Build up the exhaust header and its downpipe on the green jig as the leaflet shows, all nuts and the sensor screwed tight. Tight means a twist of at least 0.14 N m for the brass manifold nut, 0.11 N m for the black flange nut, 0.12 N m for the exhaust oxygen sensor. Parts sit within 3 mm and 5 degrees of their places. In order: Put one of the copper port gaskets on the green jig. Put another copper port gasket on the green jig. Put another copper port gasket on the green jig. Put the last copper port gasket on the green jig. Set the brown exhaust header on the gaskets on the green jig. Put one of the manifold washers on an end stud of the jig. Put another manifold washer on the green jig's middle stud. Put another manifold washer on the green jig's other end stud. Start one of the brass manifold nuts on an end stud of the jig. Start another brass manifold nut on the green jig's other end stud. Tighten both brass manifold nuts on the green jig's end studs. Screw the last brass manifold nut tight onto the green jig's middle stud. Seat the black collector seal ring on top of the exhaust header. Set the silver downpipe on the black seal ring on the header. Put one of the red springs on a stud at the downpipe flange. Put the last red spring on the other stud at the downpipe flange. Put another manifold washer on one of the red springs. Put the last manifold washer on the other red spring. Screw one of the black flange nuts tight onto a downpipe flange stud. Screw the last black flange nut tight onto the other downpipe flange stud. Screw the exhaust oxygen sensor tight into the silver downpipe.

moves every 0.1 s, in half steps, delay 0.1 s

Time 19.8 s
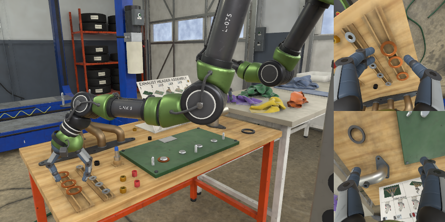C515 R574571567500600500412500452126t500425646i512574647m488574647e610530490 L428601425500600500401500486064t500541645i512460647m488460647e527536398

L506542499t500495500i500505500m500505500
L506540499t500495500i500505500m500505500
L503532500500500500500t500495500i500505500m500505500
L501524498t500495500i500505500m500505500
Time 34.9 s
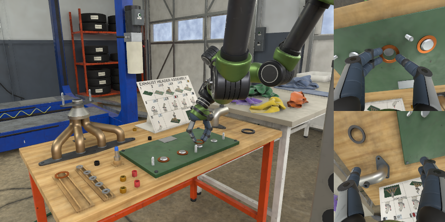C515 R574571567500600500412500452126t500425646i512574647m488574647e610530490 L539603508500600500408500461028t500522646i512477647m488477647e550530430

L500520500
L501518498
L500514497
hold
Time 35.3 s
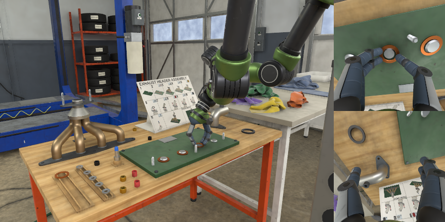C515 R574572567500600500412500452126t500425646i512574647m488574647e610530490 L538607508500600500408500461028t500522646i512477647m488477647e550529431

L500504497502500501500
hold
hold
hold
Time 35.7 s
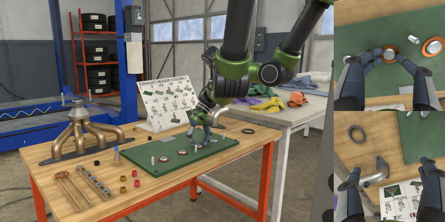C515 R574572567500600500412500452126t500425646i512574647m488574647e610530490 L538608508499600500408500461028t500522646i512477647m488477647e550529431

Lt500487495
L500496497500502500500t500494497i500504498m500504498
L497484495t500508500i500492500m500492500
L489470491500500500500t500518501i500484500m500484500
L463462479t500520501i500483500m500483500
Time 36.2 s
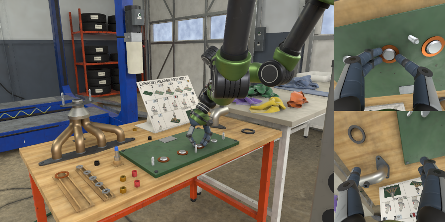C515 R574572567500600500412500452126t500425646i512574647m488574647e610530490 L538608508499600500408499461029t500522645i512476647m488477646e550529431

L435460463502498501500t500513500i500489500
L397460443
L371460428504500501500
L351462417504500501500
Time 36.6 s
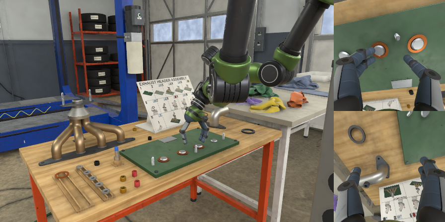C515 R574572567500600500412500452126t500425646i512574647m488574647e610530490 L530602504499600501408499461064t500541646i512461647m488461647e547532425

L345466412506500502500
L340470411
L340474411504500501500
L339476413
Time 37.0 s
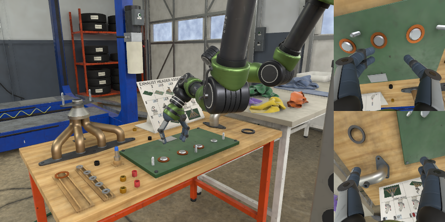C515 R574571567500600500412500452126t500425646i512574647m488574647e610530490 L507597491499600504408501461064t500542646i512460647m488460646e543536412

L339480413503502500500
L338486415503502500500
L335490415503502500500
L334494416503502500500
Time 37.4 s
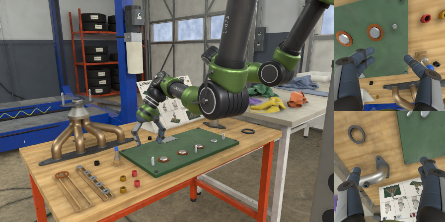C515 R574571567500600500412500452126t500425646i512574647m488574647e610530491 L485594480500600505408502461064t500542646i512460647m488460646e539537406

L333498421
L330504424500502500500
L331508427
L330514431497500500500
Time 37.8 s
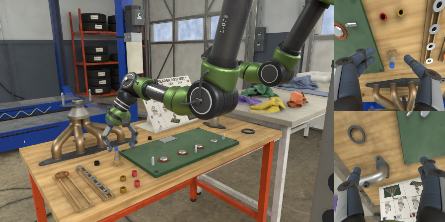C515 R574571567500600500412500452126t500425646i512574647m488574647e610530490 L457593466502600506407504463064t500542646i512460647m488460646e532536406

L329518436496498502500
L328524443493498502500
L333528449492498504500
L356526460493498505500
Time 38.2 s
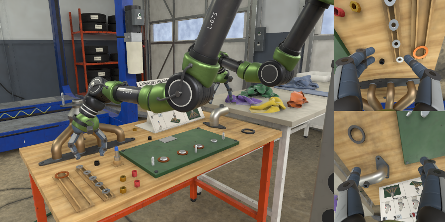C515 R574571567500600500412500452126t500425646i512574647m488574647e610530490 L430596456502600505408504462065t500542646i512460647m488460646e517531411

L386522470493498505500
L428514481
L463506491
hold
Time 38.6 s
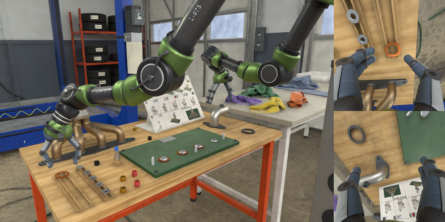C515 R574571567500600500412500452126t500425646i512574647m488574647e610530490 L410600450501600501408501461065t500542646i512460647m488460646e500521416

hold
hold
hold
hold
